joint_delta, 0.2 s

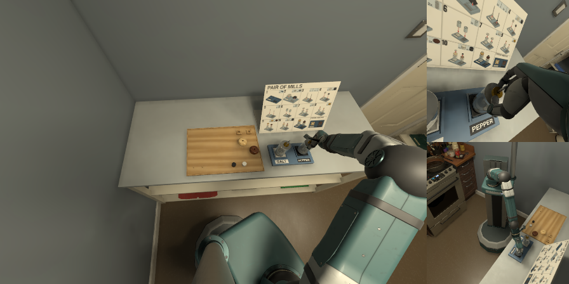R joints -30 55 90 -2 10, 615 338 123, -4 9 -99, 93 37 -1, 12, tips 17 27 106, 18 64 108, 6 44 67. Torso joints 772. Base. Head 62 62. Camera -30 230 885, 22 42 -88, 88 -47 0

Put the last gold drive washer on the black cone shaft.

R501503501497500498t500501499i500497499m500500500 B500500500
